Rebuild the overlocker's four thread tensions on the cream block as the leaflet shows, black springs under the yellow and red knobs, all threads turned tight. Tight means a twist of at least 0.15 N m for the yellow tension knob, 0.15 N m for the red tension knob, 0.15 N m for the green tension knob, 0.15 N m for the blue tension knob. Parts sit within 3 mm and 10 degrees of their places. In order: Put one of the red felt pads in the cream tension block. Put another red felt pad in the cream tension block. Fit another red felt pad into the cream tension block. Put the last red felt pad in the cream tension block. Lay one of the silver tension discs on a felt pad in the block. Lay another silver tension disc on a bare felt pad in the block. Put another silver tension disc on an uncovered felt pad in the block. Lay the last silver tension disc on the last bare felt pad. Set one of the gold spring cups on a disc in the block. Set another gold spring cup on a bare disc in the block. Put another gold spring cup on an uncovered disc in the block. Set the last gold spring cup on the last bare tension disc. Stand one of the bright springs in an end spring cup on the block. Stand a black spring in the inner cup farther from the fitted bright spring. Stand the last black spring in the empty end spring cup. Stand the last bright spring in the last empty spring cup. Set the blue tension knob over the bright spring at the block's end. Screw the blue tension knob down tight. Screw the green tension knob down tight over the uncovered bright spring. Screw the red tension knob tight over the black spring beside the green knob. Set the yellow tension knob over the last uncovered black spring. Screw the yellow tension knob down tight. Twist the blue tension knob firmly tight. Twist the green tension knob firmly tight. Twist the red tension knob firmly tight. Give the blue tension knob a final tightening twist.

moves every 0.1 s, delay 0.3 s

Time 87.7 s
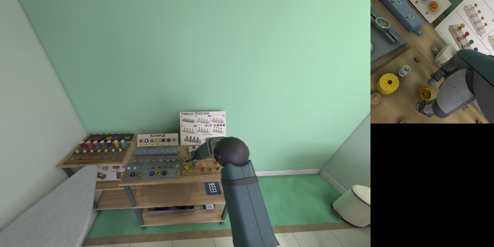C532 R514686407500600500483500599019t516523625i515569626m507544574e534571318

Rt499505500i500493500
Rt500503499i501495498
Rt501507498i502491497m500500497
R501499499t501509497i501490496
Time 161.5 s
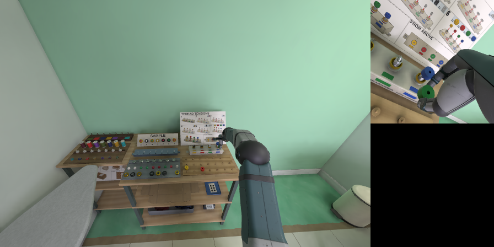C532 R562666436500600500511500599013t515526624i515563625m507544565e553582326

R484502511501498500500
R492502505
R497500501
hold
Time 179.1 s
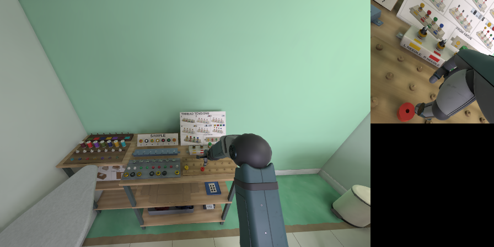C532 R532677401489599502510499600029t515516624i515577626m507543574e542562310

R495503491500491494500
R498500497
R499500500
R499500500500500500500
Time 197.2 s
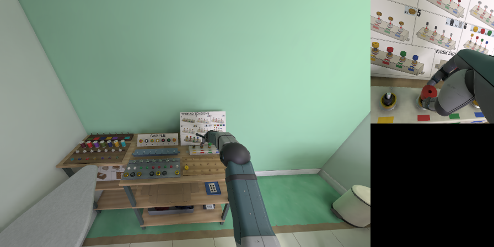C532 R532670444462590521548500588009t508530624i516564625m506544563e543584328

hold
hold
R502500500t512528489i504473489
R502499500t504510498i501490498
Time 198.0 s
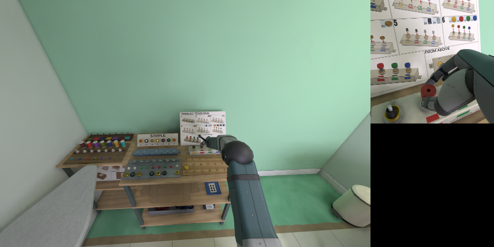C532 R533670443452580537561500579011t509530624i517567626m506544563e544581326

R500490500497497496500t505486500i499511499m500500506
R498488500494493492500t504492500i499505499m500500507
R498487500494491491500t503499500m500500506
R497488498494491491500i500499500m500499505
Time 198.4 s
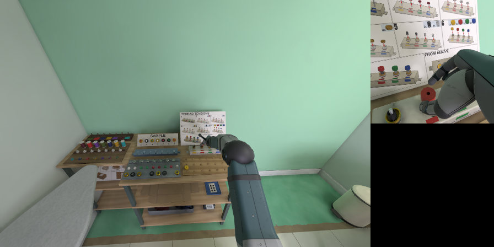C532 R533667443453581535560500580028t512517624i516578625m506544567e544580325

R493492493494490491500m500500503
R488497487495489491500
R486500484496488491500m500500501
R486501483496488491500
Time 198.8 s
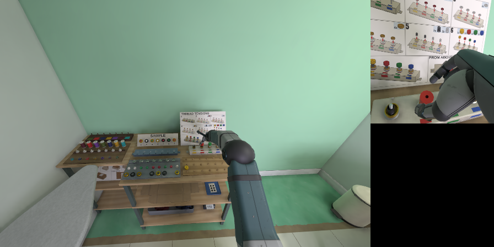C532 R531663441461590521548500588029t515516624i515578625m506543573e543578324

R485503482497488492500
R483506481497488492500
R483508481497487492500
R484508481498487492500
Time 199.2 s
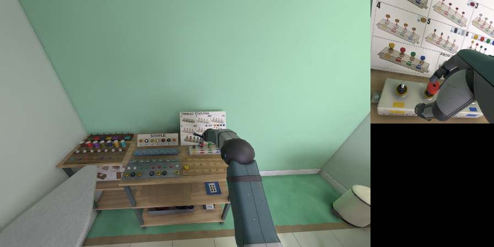C532 R527663435470595511533499594029t515516624i515578625m506543574e541575322

R484509480499487492500
R484509480499487492500
R483508480499487492500
R483509481499487493500
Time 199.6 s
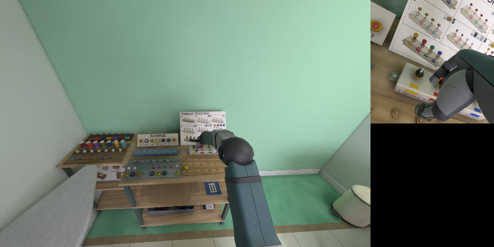C532 R519667425482598503511499599029t515516624i515578625m506543574e538571319

R483509480500487493500
R484509480501486493500
R484509480501486492500
R484509480501486493500
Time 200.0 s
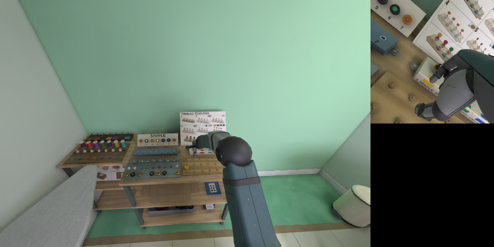C532 R513671416494600500491499600029t515516624i515578625m506543574e535569316

R485508481501487493500
R486507482502487493500
R487507484502487493500
R487506485502487493500
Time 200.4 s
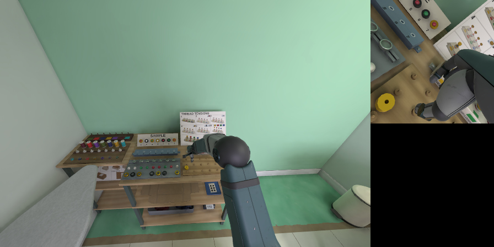C532 R507675408504600502473499596029t515516624i515578625m506543574e532567314

R490505487503487493500
R492505489504488493500
R493504491504488493500
R494503492504489494500
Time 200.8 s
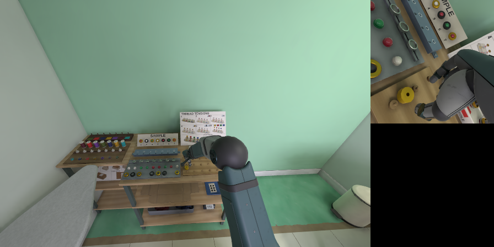C532 R503678401514599508454500589029t515516624i515578625m506543574e529565312

R496502495503494496500
R498500498501498499500
hold
R500500500
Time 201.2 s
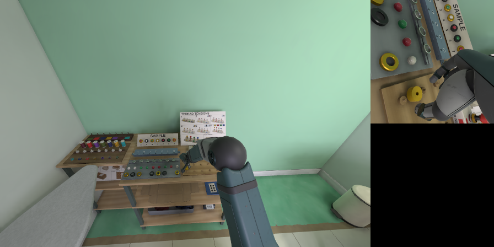C532 R500679398522596517440500580029t515516624i515578625m506543574e528564310

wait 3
R501501500
hold
R500500500
hold
hold
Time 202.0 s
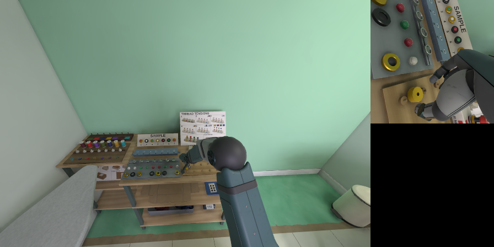C532 R500679398522596517439500579029t515516624i515578625m506543574e527564310

R501507500t500504500i500496500
R501513500
R500514500t500504500i500496500
R500511500t500504500i500496500
R500506500i500496500
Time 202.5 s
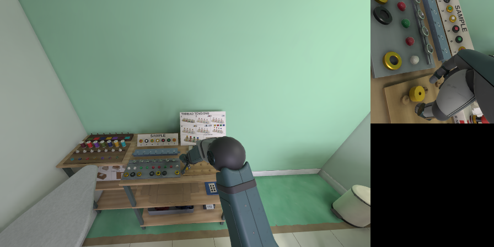C532 R500681398522596517439500579027t515518624i515576625m506543574e527565311

Rt500503500i500496500
Rt500503500i500496500
Rt500503500
Rt500503500i500496500
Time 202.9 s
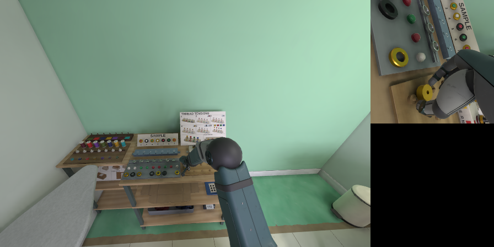C532 R500685398522596517439500579020t515522624i515571625m506543574e527567313

Rt500503500
Rt500503500i500496500
Rt500504500i500496500
Rt500501500i500498500
Rt500505499i500495499m500500498
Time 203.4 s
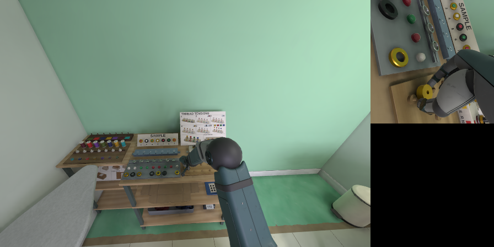C532 R500685398522596517439500579015t515526624i515567625m506543574e527567313

Rt500509497i501491497m500500497
Rm500500497
Rt501511497i502490497m500500497
Rt501511498m500500497
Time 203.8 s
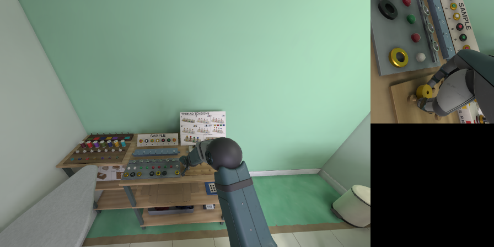C532 R500685398522596517439500579013t515526624i515566626m506543574e527567313

R500499500m500500497
R500495501m500500497
R501490503
R505486511500501500500m500500497
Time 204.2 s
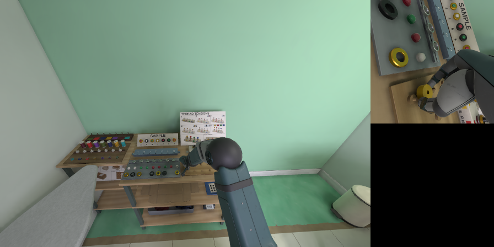C532 R500685398522596517439500579012t515527624i516565625m506544570e527567313

R508484521500502500500
R511483532500504500500m500500497
R514482540500504500500
R516483543500504500500
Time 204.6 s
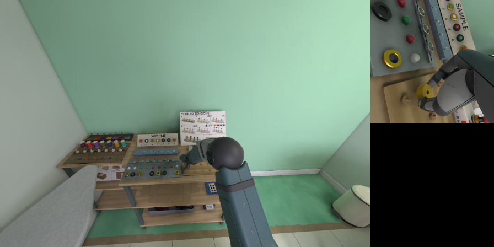C532 R502681401522596517440500580012t515528624i516565625m507544566e528566313

R517483544500504500500m500501499
R516483544500504500500
R516484543501504500500
R515486539501503500500
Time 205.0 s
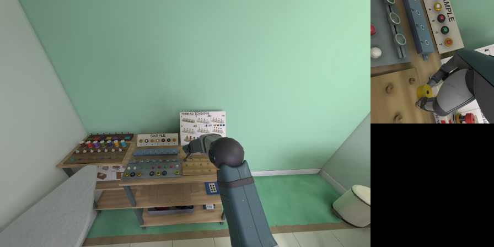C532 R507673419523596515445500584012t515528624i516565625m507544564e531573319

R513489534501503500500
R509493525
R506498517501501500500
R504499509
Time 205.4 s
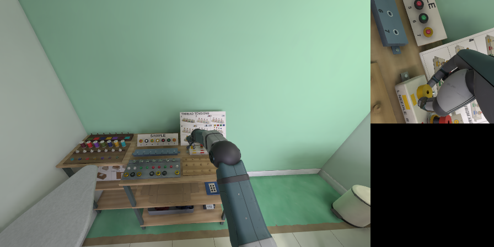C532 R513667435524596514449500586012t515528624i516565625m507545563e532581324

hold
R501500500500500500500
R500500499
hold
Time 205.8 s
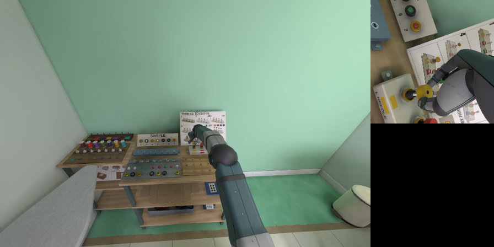C532 R516665443524596514451500587012t515528624i516565625m507545563e533588329

R500502500
R500505500
R500507500
R500508500
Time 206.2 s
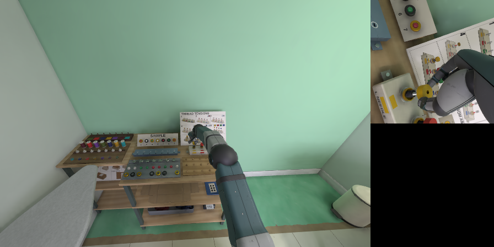C532 R516666443524596514451500587012t515528624i516565625m507545563e533588329

R500505500
R500502500
hold
hold
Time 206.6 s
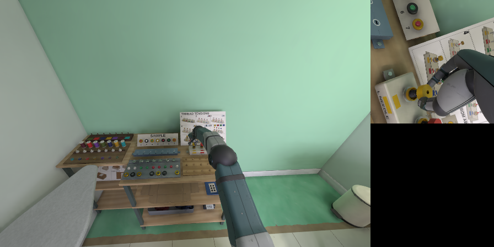C532 R516668443524596514451500587012t515528624i516565625m507545563e533589329

Rt501508498i500493498
Rt500503500i500497500
Rt500499500i500501500
Rt500497500i501503500
Rt500495500i500505500
Rt500494500i500506500m500499505
Rt500496500m500500506
Ri500502500m500500506
Rm500500506
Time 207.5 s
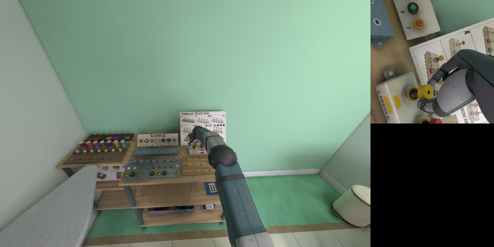C532 R516669443524596514451500587017t515525624i516568625m507545563e533589329

Rm500499505
R500500500500501501500
R500499501498505504500
R501499501496510507500
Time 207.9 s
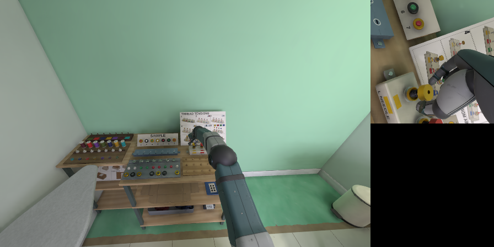C532 R516669443524596514451500587022t515521624i516572625m507544571e533589329

R502499501496512508500
R502500501497512509500
R501500501497512509500
R502500501498512509500
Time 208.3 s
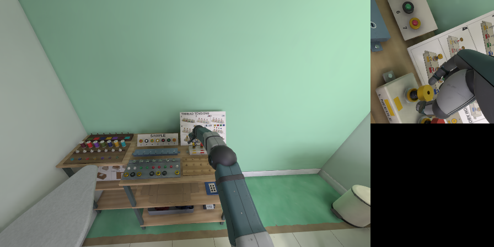C532 R516669443518598508460500592022t515521624i516572625m507543574e534591330

R502500501498512509500
R502499500498511508500
R501500500499507505500
hold
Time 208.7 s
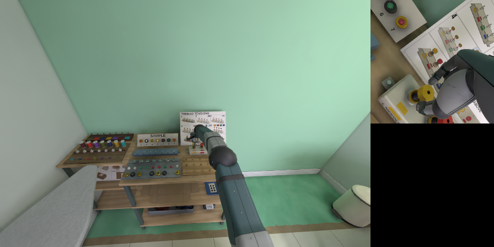C532 R516669443508600502476500597022t515521624i516572625m507543574e535592331

hold
R501502494
R503504489
R507503490500501500500
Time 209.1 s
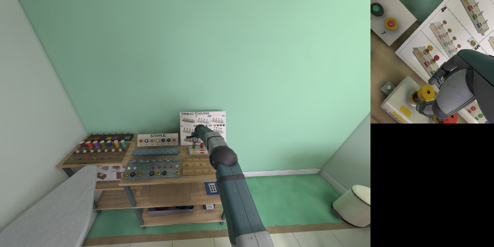C532 R516669443500600500487500599022t515521624i516572625m507543574e535592331

R511502493
R512502491500501500500i500495500
R509501487500501500500i500493499
R502500485499500500500i500491499
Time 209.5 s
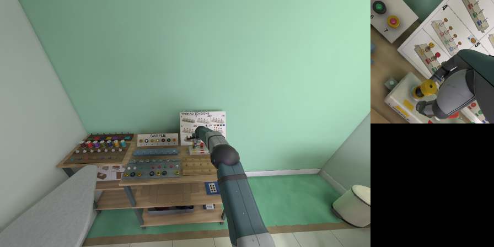C532 R518670440500600500488500599025t515521624i515578626m507543574e536587329

R496500486i501490499
R489500489499498500500i502491499
R484500492500497500500i502493499
R481501499500497500500i501498500
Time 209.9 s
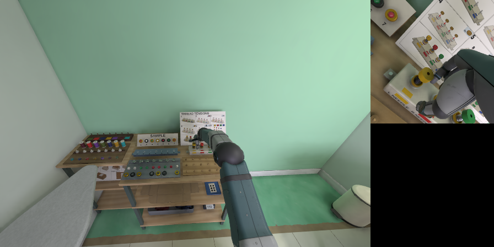C532 R521670435500600500489500599024t515520624i514576625m507543574e537582326

R483502505500497500500i501502501
R489502510i500506502
R494501513i500508502
R500501514499500500500i499510502
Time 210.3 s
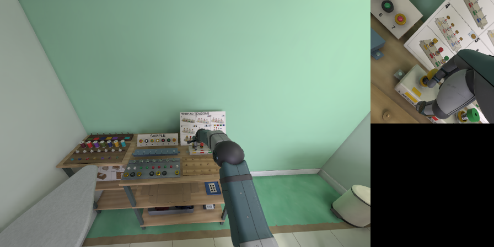C532 R517670433500600500487500599018t515520624i516564624m507543574e535581325

R506501514i498511501
R513501510500502500500i498511501
R518501506i497509501
R518501500500502500500
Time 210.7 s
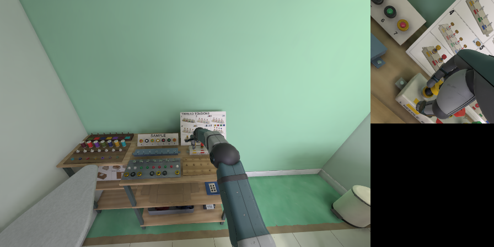C532 R514670438500600500485500599019t515521624i517566625m507543574e534587329

R514501494500502500500i498498499
R507500490i499496499
R503500487i500495499
R498500487i501494499
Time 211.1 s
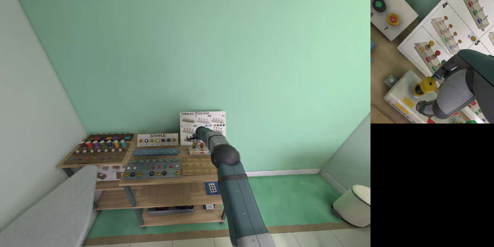C532 R519670439500600500488500599025t515521624i514579626m507543574e536586328

R493500488500499500500i502492499
R486500491500497500500i502491500
R481500496
R478500502499497500500i502496500
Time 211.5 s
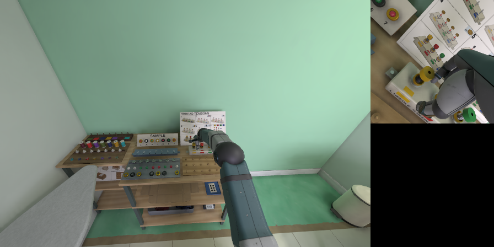C532 R520670434500600500489500599025t515520624i514577625m507543574e536581325

R483501508499497499500
R491502513i500505501
R498501514500500500500i499506501
R504500514i499507501
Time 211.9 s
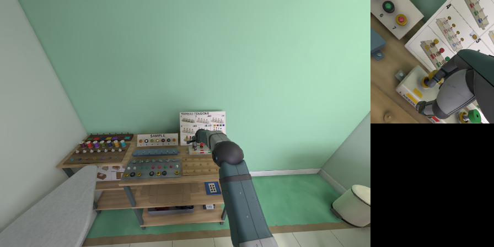C532 R516670433500600500487500599019t515520624i515566625m507543574e535581326

R511500512500502500500i499508501
R517500508i498508501
R519501502500503500500i498503500
R515501495i498498499
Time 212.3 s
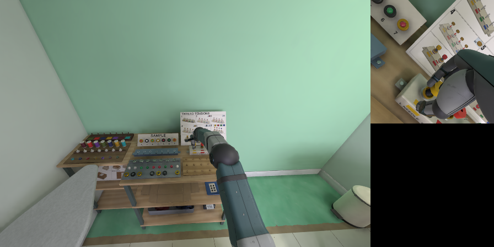C532 R514670439500600500485500599021t515521624i517570625m507543574e535588329

R511500490i499496499
R505499488i500495499
R500500487i500493500
R494500488500499500500i501493500
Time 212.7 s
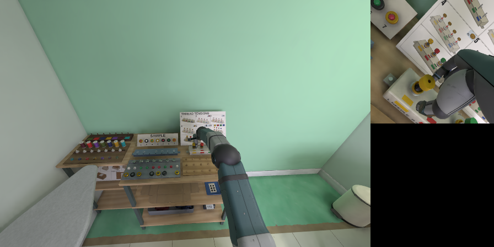C532 R519671439500600500488500599025t515521624i515578626m507543574e536587329

R487500489500498500500i502491500
R483500494500497500500
R479500500
R484501507500498500500i501502500
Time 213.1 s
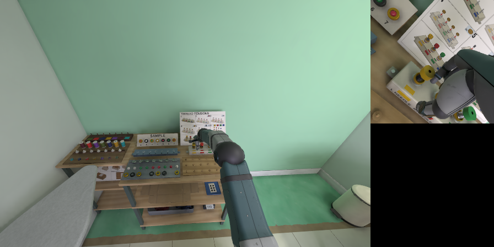C532 R520671434500600500488500599024t515520624i514575626m507543574e536581325

R490502512500498500500i500505500
R497501514i500506501
R502501515500500500500i499509501
R508501513500502500500i499509501
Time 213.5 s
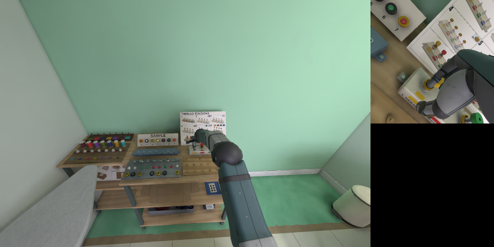C532 R515670434500600500486500599019t515520624i516566625m507543574e535582326

R514500510i498510501
R512500505500502500500
Ri498500500
Ri498498500
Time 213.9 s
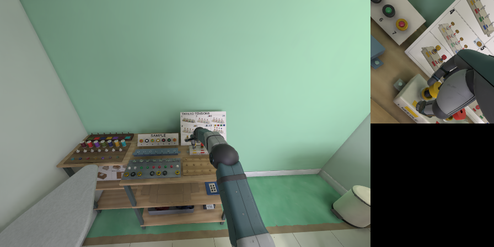C532 R514670439500600500486500599022t515521624i517572625m507543574e535587329

R500501500i499496500
R501500500i500495500
R506500498i500494500
R511500496500501500500i501494499
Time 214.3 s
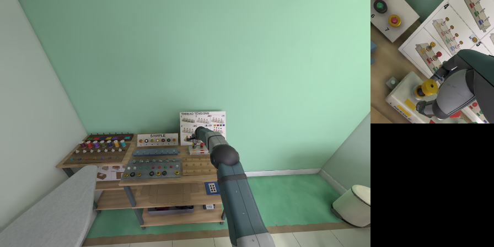C532 R517671440500600500487500599025t515520624i514578626m507543574e535589329

R511500492500502500500i501493499
R508500489i501492499
R503500487i501491499
R497499486i502491499
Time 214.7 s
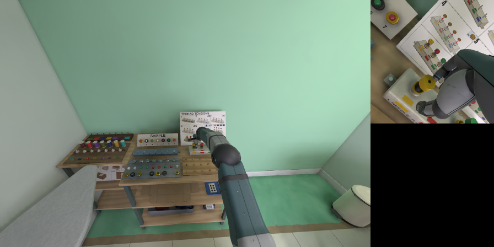C532 R520671439500600500489500599025t515520624i514577626m507543574e536586328

R491500488499498500500i502491499
R486500492
R483500497500497500500i502498500
R483501502500497500500i501502501
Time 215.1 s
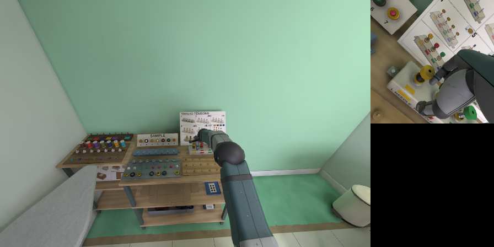C532 R520671434500600500489500599020t515520624i515569625m507543574e536581326

R487501508i500506501
R491501512i500508502
R497501514i499510502
R503501514i499511502
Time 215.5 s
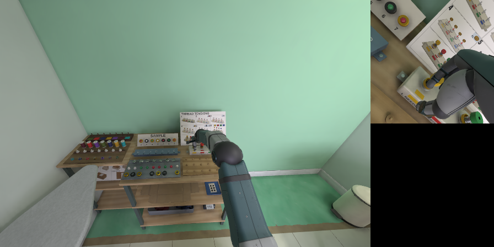C532 R515670433500600500486500599018t515521624i516564624m507543574e535581326

R509501512500501500500i498510501
R515501509500502500500i498510500
R518501503500503500500i498504500
R518500498i498499499
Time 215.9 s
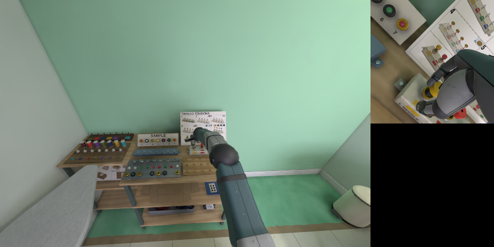C532 R515671439500600500486500599023t515521624i517573626m507543574e535588329

R513499493500502500500i499497500
R508499490i499496500
R503500488i500496500
R497499488500499500500i501496500
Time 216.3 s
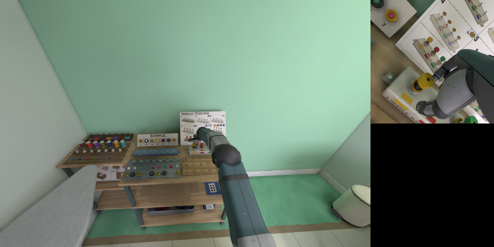C532 R521671438500600500489500599025t515520624i514577625m507543574e537586328

R491500489500498500500
R485500492500498500500i502496500
R480500497500497500500i502496499
R475500501500496499500
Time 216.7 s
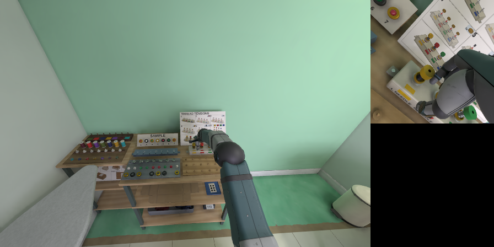C532 R520671434500600500489500599023t515520624i514575626m507543574e537581326

R475502507499496499500
R485503512i500508502
R499501513500500500500
R506499511
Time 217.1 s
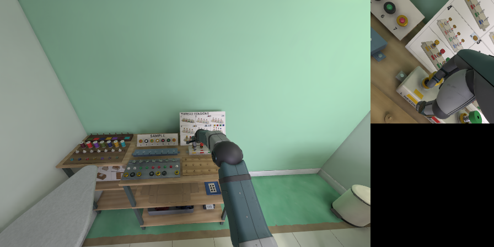C532 R514671434500600500485500599020t515520624i516568624m507543574e535582326

R510499509500501500500i499501500
R515500508500502500500i498504500
R519499505501503500500i497508501
R522499504i496510501
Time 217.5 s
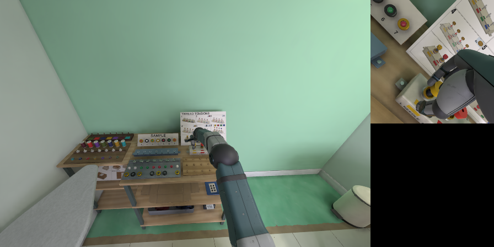C532 R514671438500600499485501599020t515521624i517568625m507543574e534587329

R521499509500503501500i494512501
R520499515500503501500i493513501
R514500513i492509500
R498500505500500500500i498500500
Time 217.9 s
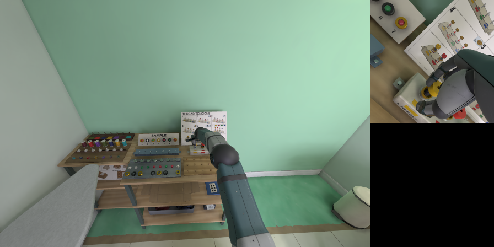C532 R517671440500600500486500599021t515521624i519571625m507543574e536588330

R489499500i501495500
R493500500501499500500i502494500
hold
R500500500500500500500
